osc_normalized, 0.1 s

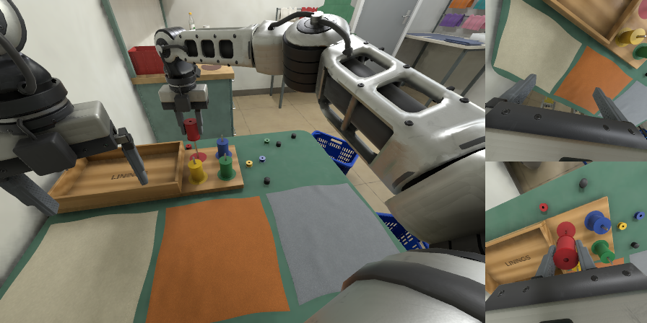R 582 -123 126, 0 0 -100, -42 -91 0, 36. L 370 70 195, 0 0 -100, 0 -100 0, 110. Base. Head -28 42. Camera 114 -39 410, 66 -35 -67, -47 -88 0

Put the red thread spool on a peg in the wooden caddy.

[0.001, 0.001, -0.017, 0.000, 0.000, 0.000, 0.49, 0.000, 0.000, 0.000, 0.000, 0.000, 0.000, -1.00, 0.000, 0.000, 0.000, 0.000, 0.000]
